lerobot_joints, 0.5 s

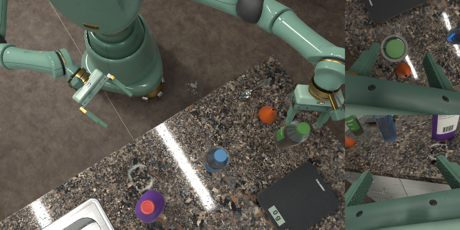R joints 74 4 -70 100 -155 55 13, 484 216 138, 37 86 -36, 92 -40 -1, 110. L joints 132 80 -90 44 -134 114 -67, 423 750 218, 43 6 -90, 14 -99 0, 75. Torso joints 279. Camera 702 436 1125, -23 -5 -97, -22 98 0
{"right_j1.pos": 74.0, "right_j2.pos": 3.7, "right_j3.pos": -69.6, "right_j4.pos": 100.3, "right_j5.pos": -155.4, "right_j6.pos": 54.7, "right_j7.pos": 13.3, "right_grip.pos": 100, "left_j1.pos": 132.1, "left_j2.pos": 80.3, "left_j3.pos": -90.1, "left_j4.pos": 44.3, "left_j5.pos": -134.2, "left_j6.pos": 114.3, "left_j7.pos": -67.1, "left_grip.pos": 68, "t1.pos": 279.1}

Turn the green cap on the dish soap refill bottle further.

{"right_j1.pos": 74.0, "right_j2.pos": 3.6, "right_j3.pos": -69.6, "right_j4.pos": 100.3, "right_j5.pos": -155.5, "right_j6.pos": 54.7, "right_j7.pos": 13.3, "right_grip.pos": 100, "left_j1.pos": 134.9, "left_j2.pos": 86.9, "left_j3.pos": -88.5, "left_j4.pos": 72.8, "left_j5.pos": -160.6, "left_j6.pos": 130.5, "left_j7.pos": -21.8, "left_grip.pos": 68, "t1.pos": 279.1}
